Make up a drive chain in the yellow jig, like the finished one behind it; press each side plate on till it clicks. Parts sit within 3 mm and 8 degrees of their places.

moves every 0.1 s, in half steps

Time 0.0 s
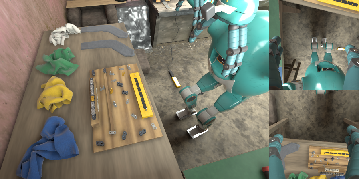C552 R558572414500600500538500407126t500425646i512574647m488574647e548543481 L550558327499600501463499593126t500575645i512426647m488426647e606535294

hold
B504500500
B515500500
B530500500
B543500501
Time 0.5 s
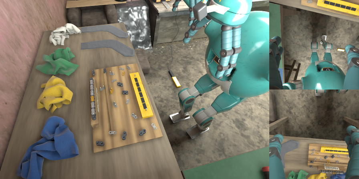C552 R551572411499600500538500407126t500425646i512574647m488574647e542543479 L542557325499600500463499593126t500575645i512426647m488426647e601535291

B553500501
B558500501
B559500500
B555500500
B548500500
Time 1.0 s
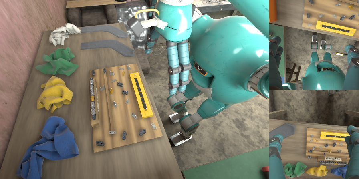C552 R521572399500600500538500407126t500425646i512574647m488574647e514543468 L513558312500600501463499593126t500575645i512426647m488426647e573535280

B537500501
B524500501
hold
hold
hold
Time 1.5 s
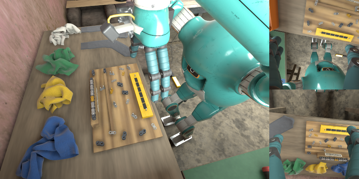C552 R514572396500600500538500407126t500425646i512574647m488574647e503543463 L506558309499600501463499593126t500575645i512426647m488426647e562535276

hold
hold
hold
hold
hold
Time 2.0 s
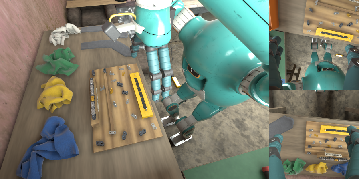C552 R514572396500600500538500407126t500425646i512574647m488574647e504543463 L506558309499600501463499593126t500575645i512426647m488426647e563535276

hold
R500496500500502500500t500504500i500496500m500496500 L512512493t500496500i500504500m500504500
R498492498500504500500t500512500i500488500m500488500e494502494 L529528483t500488500i500512500m500512500
R494494496500510500500e490508490 L553550466t500488500i500512500m500512500
R488502497500518500500t500510499i500489499m500489499e492510496 L572570453500500500500t500490500i500511500m500511500
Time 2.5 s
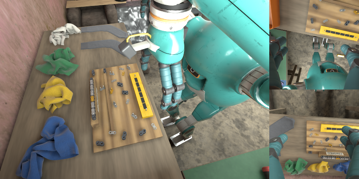C552 R513571395500600500533500405109t500436646i512562647m488562647e503543462 L514566304499600500463499593109t500564646i512438647m488438647e568538268

R484508497498526500500t500507499i500490499m500490499e496508502 L582580446t500493500i500511500m500511500
R480510497498532500500t500506500i500489500m500489500e500504508 L580578449t500494500i500511500m500511500
R478514497498534500500t500506500i500488500m500488500 L560560463500500498500t500494500i500511500m500511500
R478518495498534500500t500506500i500487500m500487500 L537538478t500494500i500511500m500511500
R478522497500534500500t500507500i500488500m500488500 L516516489t500493500i500511500m500511500
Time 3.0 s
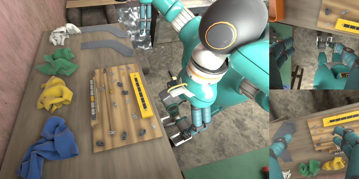C552 R507575394499600498503498400083t500445645i512546646m488546646e502545463 L530582294500600500463500593085t500555646i512453647m488453647e586548253

R478526497500534500500t500508500i500488500m500488500 L504504496t500492500i500511500m500511500
R478528495498534500500t500509500i500488500m500488500 L500500500t500491500i500512500m500512500
R478530495498534500500t500509500i500488500m500488500 Lt500491500i500512500m500512500
R478534495498532500500t500509500i500488500m500488500 Lt500491500i500512500m500512500
R478538497498532500500t500509500i500488500m500488500 Lt500492500i500512500m500512500
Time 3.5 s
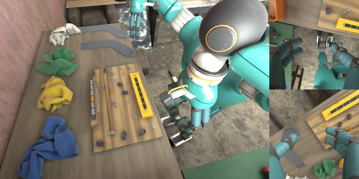C552 R501583393499600497472497404054t500458646i512529647m488529647e501548465 L530582294500600500463500593056t500542646i512469647m488469647e587549252

R478540497498534500500t500512500i500488500m500488500 Lt500489500i500513500m500513500
R478540495498534500500t500512500i500488500m500488500 Lt500488500i500513500m500513500
R478540495498534502500t500512500i500489500m500489500e500506506 Lt500488500i500506500m500506500
R478540495498534502500t500512500i500495500m500495500 Lt500487499i500506499m500506499
R478540497498534500500t500512500i500495500m500495500 Lt500487499
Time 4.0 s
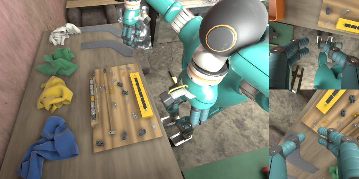C552 R495594392497600496443495418023t500475646i512515647m488515647e500551467 L530582294500600500463500593026t500525646i512482647m488482647e587549252

R478540497498532500500t500512500 Lt500495498i500506498m500506498
R480540497500530502500t500504499i500495499m500495499 Lt500484494i500515495m500515495
R484540497500526502500t500515493i500486494m500486494 Lt500498500i500500501m500500501
R490540496498518500500t500503499i500498499m500498499 Lt500487496i500507497m500507497
R494540498498508500500t500513496i500492497m500492497 Lt500504503i500492502m500492502
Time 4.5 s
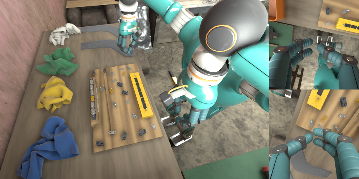C552 R491605391496600496426494433000t500489642i512506644m488506644e499554467 L530582294500600500463500593005t500512643i512491644m488491644e587549252

R496542500500504500500t500496504i500507503m500507503 Lt500503502
R498540500t500501500i500501500m500501500
R500538500t500494503i500507503m500507503
R500536500e498506502 Li500499501m500499501
R500534500e498506502
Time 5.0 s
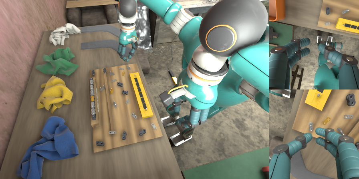C552 R491616391496600496425495434007t500487645i512511647m488511647e497557468 L530582294500600500463500593016t500517645i512484646m488484646e587549252

R500530500t500499501e498506500
R500528500i500501500m500501500
R500524500
R500522500
R500518500
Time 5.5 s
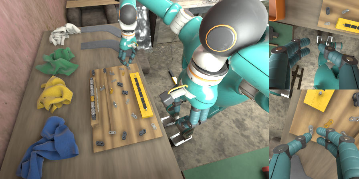C552 R491623391496600496425495434009t500486646i512513647m488513647e496559468 L530582294500600500463500593016t500517645i512484647m488484647e587549252

R500514500
R500510500
R500506500
R500504500
hold
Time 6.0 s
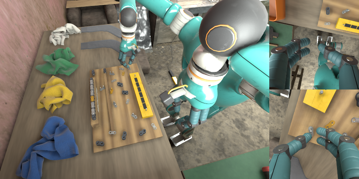C552 R491625391496600496425495434009t500486646i512513647m488513647e496560467 L530582294500600500463500593016t500517645i512484647m488484647e587549252

hold
hold
R498512506500502500500
R498524510500504502500
R498526508
R500520504t500505500i500495500m500495500
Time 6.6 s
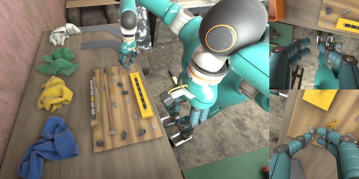C552 R491629392495600496424494435009t500486646i512513647m488513647e496562469 L530582294500600500463500593016t500517645i512484647m488484647e587549252

R500514500
Rt500506500i500495500m500495500
Rt500506500i500494500m500494500
Rt500503499i500497499m500497499
Rt500506497i500496498m500495498
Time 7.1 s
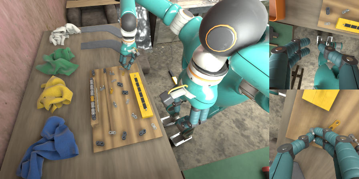C552 R491631392495600496424494435000t500492646i512507647m488507647e496562468 L530582294500600500463500593016t500517645i512484647m488484647e587549252

Rt500506496i500496497m500496497
Rt500508497i500494498m500494498
Rt500507497m500494498
R500498498
R505486488502506500500i500495498
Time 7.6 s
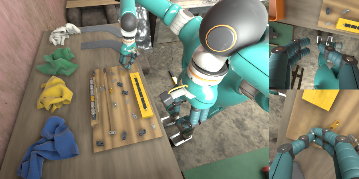C552 R491631392495600496424494435000t500493645i512506647m488507647e496562468 L530582294500600500463500593016t500517645i512484647m488484647e587549252

R513470471504516500500
R522454443508530498500e479462427
R531448421512542497500
R536464412514548495500
R534488416512546495500
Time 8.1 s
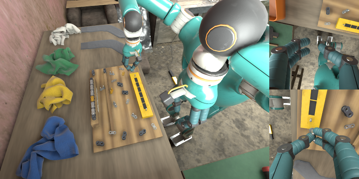C552 R497620376498600506408500461000t500493645i512506647m488507647e490553447 L530582294500600500463500593016t500517645i512484647m488484647e587549252

R523508439508534496500
R513520465506522498500
R505526486e497502476
R502526496
R500516500498500500500
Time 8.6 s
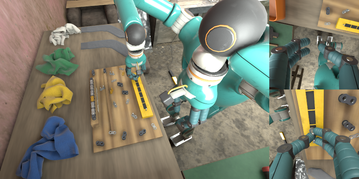C552 R501625367501599511403504478000t500493645i512506647m488507647e488553433 L530582294500600500463500593016t500517645i512484647m488484647e587549252

hold
hold
hold
R500504500500504502500
R500508500502508504500
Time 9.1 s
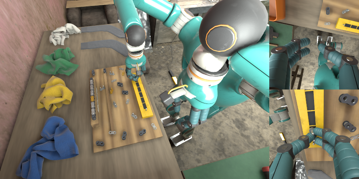C552 R501626367501599510402503479000t500493645i512506647m488507647e488553434 L530582294500600500463500593016t500517645i512484647m488484647e587549252

R500506500
hold
R498500500
R496500498
R498502496498500506500
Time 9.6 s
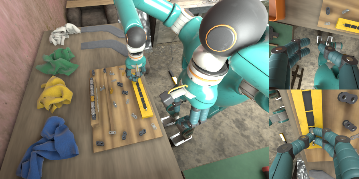C552 R500627367500599511402502482000t500493645i512506647m488507647e488554433 L530582294500600500463500593016t500517645i512484647m488484647e587549252

R504502498496500510500
R504500500491500512500
R504502504483500513500t500505498i500497499m500495498
R504502504483500513500t500502499i500499499m500498499
R504502504486500511500t500499500i500501500m500501500
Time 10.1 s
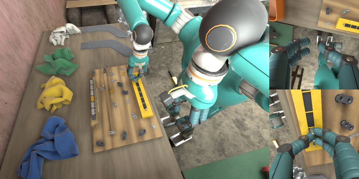C552 R501627367490600502402491482000t500493645i512506647m488507647e489552437 L530582294500600500463500593016t500517645i512484647m488484647e587549252

R502502502492500506500t500498500i500502500m500502500
R500500500496500502500t500497500i500503500m500504500
Rt500496500i500504500m500505500
Rt500492500i500507500m500506500
Rt500494500
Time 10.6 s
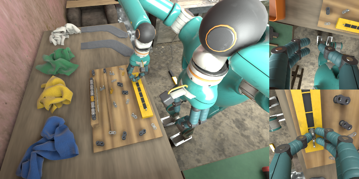C552 R501627367486599497403486483006t500487646i512511647m488512647e489552439 L530582294500600500463500593016t500517645i512484647m488484647e587549252

Rt500497500i500504500
R500498500t500499500
R498484502500498500500t500499500
R494470502500492500500
R478468509500476498500
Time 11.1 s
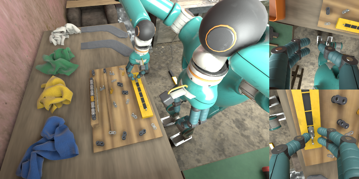C552 R501625368486599497403486481013t500484645i512515647m488514647e490551440 L530582294500600500463500593016t500517645i512484647m488484647e587549252

R461476516500458496500i500499500m500499500e506506542
R441488525502440496500t500504499i500497499m500496499e504516548
R425496529504424496500t500503500i500498500m500498500e500528550
R419500532504416496500t500503499i500498499m500497499e498534544
R419500532504416496500t500499500i500501500m500501500e499526532
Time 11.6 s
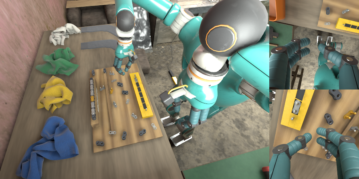C552 R484621374494600493429490430009t500487645i512513646m488512647e491557453 L530582294500600500463500593016t500517645i512484647m488484647e587549252

R425504529504420498500t500500501i500500501m500501500
R433512527504428500500t500500501i500500501
R451520520504446502500
R468524511504466502500
R486516505502484502500
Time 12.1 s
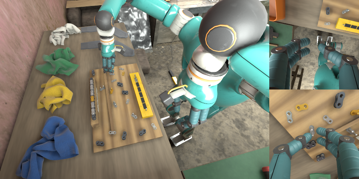C552 R469625381499600494478494403009t500487646i512513647m488513646e489563456 L530582294500600500463500593016t500517645i512484647m488484647e587549252

R496506500
hold
R500500500500500500500
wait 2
R502512500
R502522500500502500500
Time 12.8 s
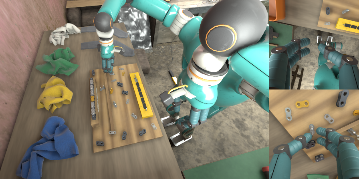C552 R469626381498600495480494402009t500487646i512512647m488513647e489564456 L530582294500600500463500593016t500517645i512484647m488484647e587549252

R500524500
R500520500t500505500i500495500m500496500
R500514500t500506500i500494500m500495500
R500508500i500494500
Rt500505500i500494500m500495500
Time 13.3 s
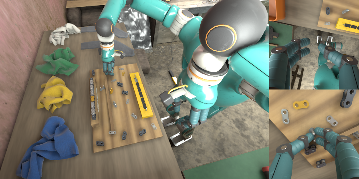C552 R469631381498600495479494402000t500491646i512508647m488509647e488565456 L530582294500600500463500593016t500517645i512484647m488484647e587549252

Rt500501500m500495500
Rt500504498i500497498m500498499
Rt500507496i500495497m500497498
Rt500508496i500496497
Rt500508497i500495498m500495498
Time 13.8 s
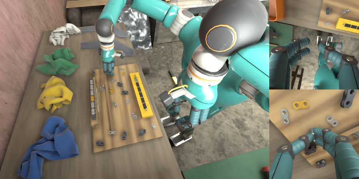C552 R469631381498600495479494402000t500493645i512506647m488508646e488565456 L530582294500600500463500593016t500517645i512484647m488484647e587549252

R502496500500502500500t500505498i500496499m500496499
R510482494500510500500
R523464485502522502500i500495498
R547448472506544502500e505458470
R566444459508564502500
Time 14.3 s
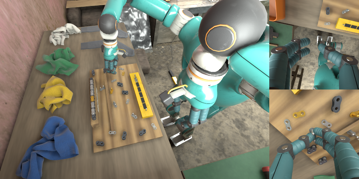C552 R474624378497600497462496408000t500493645i512506647m488508647e489561453 L530582294500600500463500593016t500517645i512484647m488484647e587549252

R576462451510576502500
R582486448510584500500t500506498m500496498
R584496448510586500500t500507497i500495498m500495498e503466422
R580502453510582498500e507468422
R564514459508570498500e505480436
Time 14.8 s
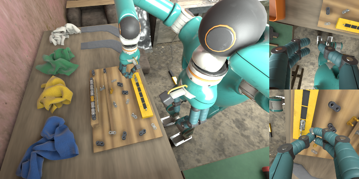C552 R496619364499600508409502458000t500493646i512506647m488507647e490551433 L530582294500600500463500593016t500517645i512484647m488484647e587549252

R547526470506552498500
R527532483502530498500
R512530493500512498500t500505498i500496498m500496498
R502518498
hold
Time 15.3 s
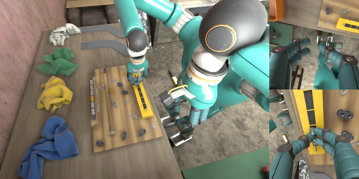C552 R503626360503599511402504483000t500493646i512506647m488507646e489551425 L530582294500600500463500593016t500517645i512484647m488484647e587549252

hold
hold
R498504500500502498500
R498508500502504498500
R500506500
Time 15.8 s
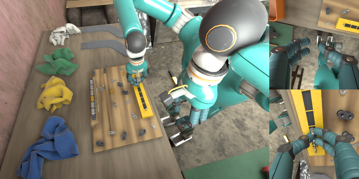C552 R503627360504599511401505484000t500493646i512506647m488507646e489552425 L530582294500600500463500593016t500517645i512484647m488484647e587549252

R500504500
R498502500
R496500498
R500500496500500504500
R504500498496500510500
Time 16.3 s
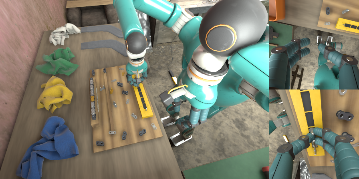C552 R503627359502599511401504484000t500493646i512506647m488507646e489552424 L530582294500600500463500593016t500517645i512484647m488484647e587549252

R504500500489500515500
R502502504483500515500t500504498i500497499m500497499
R502502504483500513500t500501500i500499500m500499500
R502502504486500511500t500499500i500501500m500501500
R502502502t500498500i500502500m500502500
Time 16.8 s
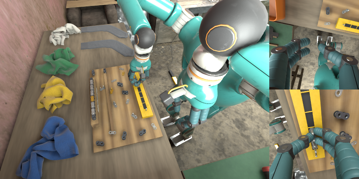C552 R503627360490599498402490485000t500492646i512507647m488508647e490550430 L530582294500600500463500593016t500517645i512484647m488484647e587549252

Rt500497500i500504500m500504500
R500500500500500500500t500496500i500505500m500505500
Rt500492500i500507500m500506500
Rt500492500m500504500
Rt500493499
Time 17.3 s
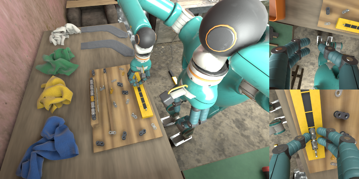C552 R503627360490599498402490485013t500484646i512514647m488514647e490550430 L530582294500600500463500593016t500517645i512484647m488484647e587549252

R500498500
R500484500t500498500
R498468500500502500500t500502500e510482508
R488468501500512500500e510482508
R472478497500526498500e504492506
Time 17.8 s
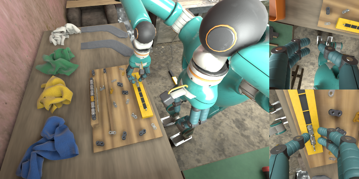C552 R501622360490599499401490491014t500483645i512515647m488515647e491547432 L530582294500600500463500593016t500517645i512484647m488484647e587549252

R448490494500548498500
R428496493500566498500m500501500
R416500492500578496500
R410500492498584496500e497504484
R408500492498584498500
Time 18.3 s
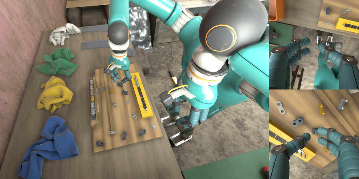C552 R480621358495600504417494555014t500484645i512515647m488515647e490549430 L530582294500600500463500593016t500517645i512484647m488484647e587549252

R408498492498582500500
R412504492498578500500
R422510493498572500500
R444520494498552500500
R466526497498532500500
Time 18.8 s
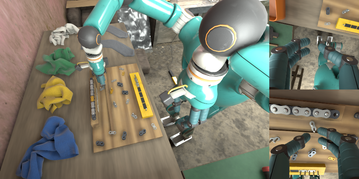C552 R461624356499600505465495593014t500484645i512515647m488515647e488554423 L530582294500600500463500593016t500517645i512484647m488484647e587549252

R484516499500516502500
R496506498500504502500e502496494
hold
hold
R500510502
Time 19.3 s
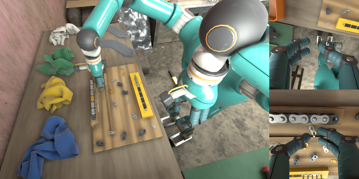C552 R459626356498600505469495595014t500484645i512515647m488515647e488554422 L530582294500600500463500593016t500517645i512484647m488484647e587549252

R500520502
R502522500
R502518500
R500510500
R500506500
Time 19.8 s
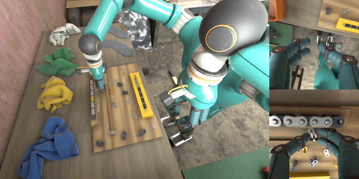C552 R460630356498600505468495595014t500484645i512515647m488515647e487556422 L530582294500600500463500593016t500517645i512484647m488484647e587549252

hold
hold
Rt500503501i500495500m500496500
Rt500504501i500494500m500495500
Rt500504500m500495500
Rt500506500i500494500m500495500
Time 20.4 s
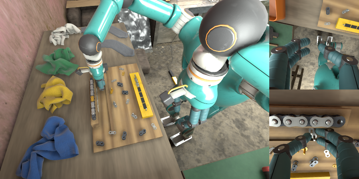C552 R460631356498600505468495595007t500487646i512510647m488512647e487556422 L530582294500600500463500593016t500517645i512484647m488484647e587549252

Rt500506500i500494500m500495500
Rm500495500
Rt500501499i500498499m500499499
Rt500504498i500496498m500497499
Rt500507497i500494497m500496498
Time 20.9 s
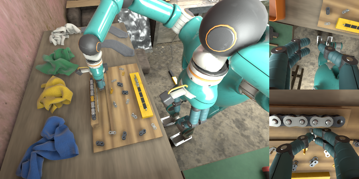C552 R460631356498600505468495595000t500491646i512506647m488508647e487556422 L530582294500600500463500593016t500517645i512484647m488484647e587549252

Rt500507497i500495498
Ri500495498m500495498
R500496500
R502484500500498500500i500495498
R510470500500494498500
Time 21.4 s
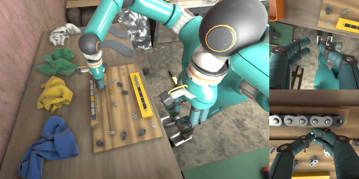C552 R460629356498600505468495595000t500493645i512505647m488508647e487556422 L530582294500600500463500593016t500517645i512484647m488484647e587549252

R528466499498478496500
R548472496498460496500t500504498i500496498
R572486495500440494500t500503499i500497499m500496499e509482512
R590496492500426490500
R598500490501420488500
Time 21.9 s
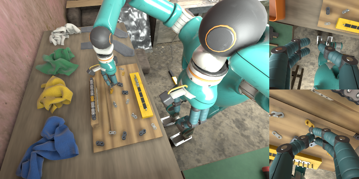C552 R475624355502600503431499572000t500492645i512505647m488507647e489552425 L530582294500600500463500593016t500517645i512484647m488484647e587549252

R598500492501418488500t500504498
R598502492504418490500e501500480
R594500490506422492500e505494474
R578500491506436492500e505496472
R556502496504454494500
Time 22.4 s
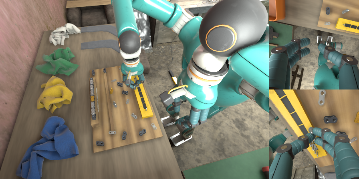C552 R500623353506599510401505509000t500492645i512505647m488507647e490551420 L530582294500600500463500593016t500517645i512484647m488484647e587549252

R530508499502474496500
R512514497500490498500
hold
R500504500
hold
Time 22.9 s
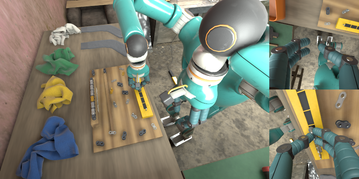C552 R504625352506599511400506497000t500492645i512505647m488507647e489553418 L530582294500600500463500593016t500517645i512484647m488484647e587549252

hold
R500504500502500502500
R500506500502498504500
R500506500502498504500
hold
R498500498
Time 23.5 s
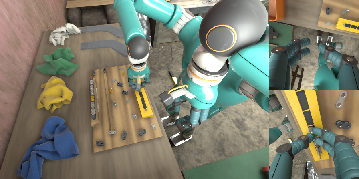C552 R504627352504599513400504496000t500492645i512505647m488507647e489553417 L530582294500600500463500593016t500517645i512484647m488484647e587549252

R496500498
R498500498498500504500
R502500498496500510500
R504500500489500515500
R504502504483500515500t500503499i500498499m500497498
